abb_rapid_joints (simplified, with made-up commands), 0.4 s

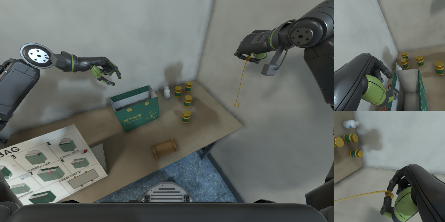R joints 75 58 -41 109 58 -83 -22, 554 -327 1200, 50 -48 -72, 70 71 1, 5, tips 18 30 106, 20 55 108, 7 45 65, -10 42 59, -22 40 53. L joints 62 62 -42 99 101 -60 -3, 521 227 1125, 8 -42 -90, -78 54 -32, 14, tips 15 -26 124, 16 -67 125, 6 -44 74, -10 -40 66, -22 -39 60. Torso joints 447. Base. Head 0 50. Camera 101 1 1412, 64 0 -77, 0 -100 0
T_ROB_R: MoveAbsJ [75.1,57.7,-41.2,108.8,57.6,-82.7,-22.1], v10, fine, tool0;
T_ROB_R: g_MoveTo 4.7;
T_ROB_R: Set_thumb [17.6,30.0,106.3];
T_ROB_R: Set_index [19.6,54.6,108.0];
T_ROB_R: Set_middle [6.6,44.7,65.3];
T_ROB_R: Set_ring [-9.9,41.7,58.5];
T_ROB_R: Set_little [-21.7,40.4,53.5];
T_ROB_L: MoveAbsJ [62.5,61.8,-41.6,99.3,101.5,-60.4,-2.9], v10, fine, tool0;
T_ROB_L: g_MoveTo 14.4;
T_ROB_L: Set_thumb [15.2,-26.1,124.0];
T_ROB_L: Set_index [15.6,-67.2,124.8];
T_ROB_L: Set_middle [6.0,-43.8,74.0];
T_ROB_L: Set_ring [-10.0,-40.0,65.8];
T_ROB_L: Set_little [-21.7,-38.6,59.9];
Set_torso [447.5];
Set_base [0.0,0.0,0.0];
Set_head [-0.1,49.9];

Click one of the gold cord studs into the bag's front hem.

T_ROB_R: MoveAbsJ [68.8,66.1,-32.2,119.7,78.1,-76.2,-25.2], v300, fine, tool0;
T_ROB_R: g_MoveTo 0.0;
T_ROB_R: Set_thumb [17.6,33.4,104.4];
T_ROB_R: Set_index [20.0,49.1,104.5];
T_ROB_R: Set_middle [6.6,44.7,63.8];
T_ROB_R: Set_ring [-9.9,42.6,57.0];
T_ROB_R: Set_little [-21.7,41.5,51.9];
T_ROB_L: MoveAbsJ [65.4,56.8,-43.0,91.8,105.5,-69.4,-8.2], v80, fine, tool0;
T_ROB_L: g_MoveTo 14.2;
T_ROB_L: Set_thumb [15.3,-25.8,124.0];
T_ROB_L: Set_index [15.5,-67.5,124.8];
T_ROB_L: Set_middle [5.8,-44.0,73.2];
T_ROB_L: Set_little [-21.5,-38.6,60.1];
Set_head [0.0,49.9];
